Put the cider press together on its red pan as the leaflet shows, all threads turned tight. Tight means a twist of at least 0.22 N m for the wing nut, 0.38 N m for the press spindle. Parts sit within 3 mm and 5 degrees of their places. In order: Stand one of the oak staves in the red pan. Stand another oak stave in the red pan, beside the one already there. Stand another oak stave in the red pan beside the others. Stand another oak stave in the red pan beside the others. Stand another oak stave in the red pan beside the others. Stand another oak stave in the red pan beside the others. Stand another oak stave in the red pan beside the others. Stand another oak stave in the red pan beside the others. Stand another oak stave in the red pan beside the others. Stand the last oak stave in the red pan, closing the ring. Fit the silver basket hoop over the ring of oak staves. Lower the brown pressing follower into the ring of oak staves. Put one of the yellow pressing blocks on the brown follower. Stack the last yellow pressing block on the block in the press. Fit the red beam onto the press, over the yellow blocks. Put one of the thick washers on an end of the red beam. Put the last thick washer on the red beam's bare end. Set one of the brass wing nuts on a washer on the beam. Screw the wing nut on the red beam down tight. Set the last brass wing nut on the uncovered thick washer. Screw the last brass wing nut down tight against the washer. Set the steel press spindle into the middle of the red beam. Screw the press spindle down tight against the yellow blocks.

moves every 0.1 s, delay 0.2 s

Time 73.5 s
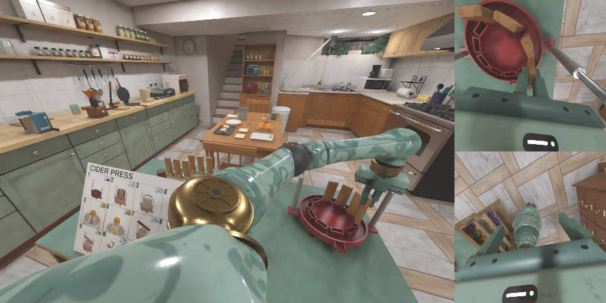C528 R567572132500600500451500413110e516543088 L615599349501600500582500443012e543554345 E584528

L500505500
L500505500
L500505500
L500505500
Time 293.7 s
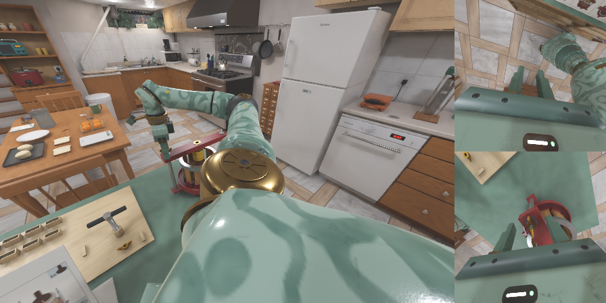C535 R442589378502600499466501594062e511540365 L412561167500600500572501570027e448520106 E414535

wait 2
R501500499
hold
R500500499
hold
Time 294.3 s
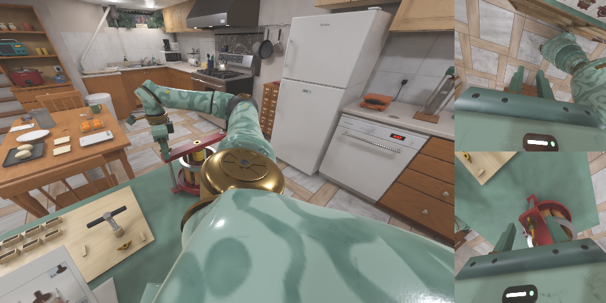C535 R442589378502600499466501594062e511541365 L412561167500600500572500570027e448520106 E414535

hold
hold
R501499500500500500486
hold
hold
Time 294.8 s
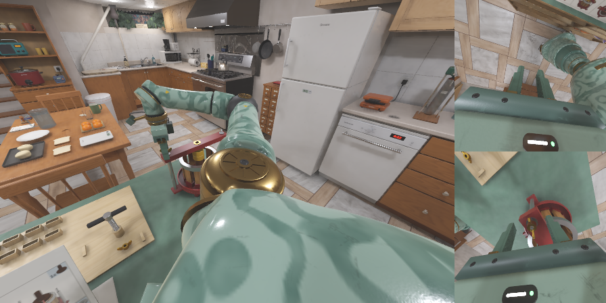C535 R441589378502600499466501594060e511540365 L412561167500600500572500570027e448520106 E414535

R500500500
R502500499
R506500497
R510499496
R514499497
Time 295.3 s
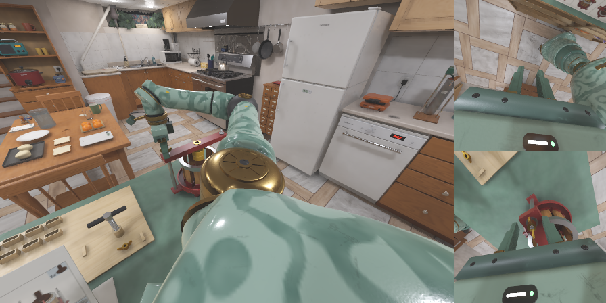C535 R442589378502600499466501594048e512541365 L412561167500600500572500570027e448520106 E414535

R516500496500498500500
R516500493500494500500
R513500489500491500500
R510499486500490500500
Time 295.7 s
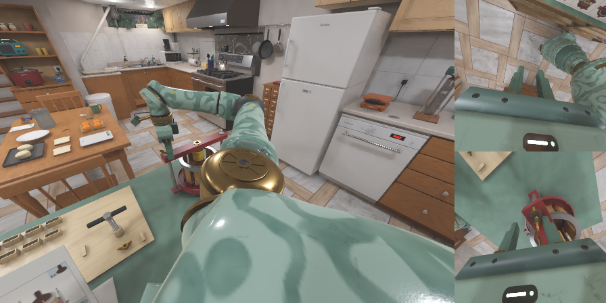C535 R448589376502600499464501593048e518541364 L412561167500600500572500570027e448520106 E414535

R506499484499490500500
R499499485499490500500
R492500488500490500500
R488500489500489500500
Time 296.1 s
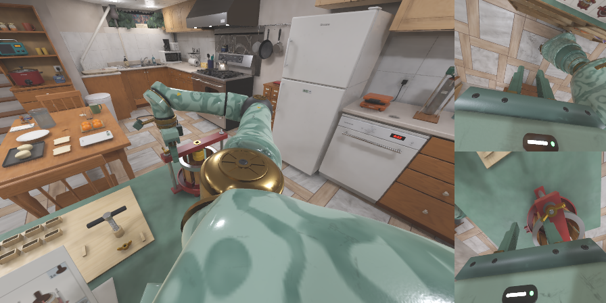C535 R451589371502600499451501587048e521541363 L412561167500600500572500570027e448520106 E414535

R486500492499489500500
R485500496499489500500
R486500502500490500500
R488500509500490500500
